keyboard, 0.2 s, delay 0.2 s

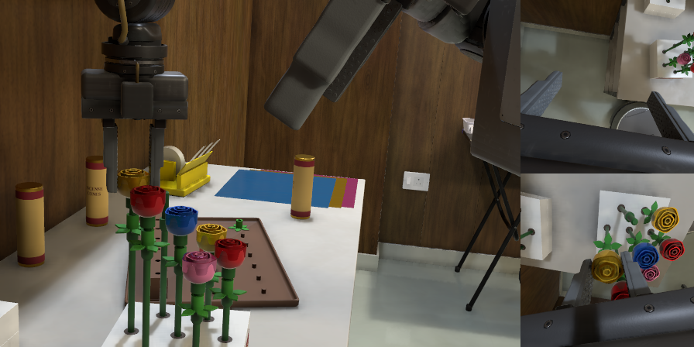R -131 195 725, 0 100 0, 97 0 26, 35. L 35 42 385, -48 87 13, 27 0 96, 110. Base. Camera 451, 1 24 97, 100 -6 0

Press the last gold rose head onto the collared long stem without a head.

R> f3 x35
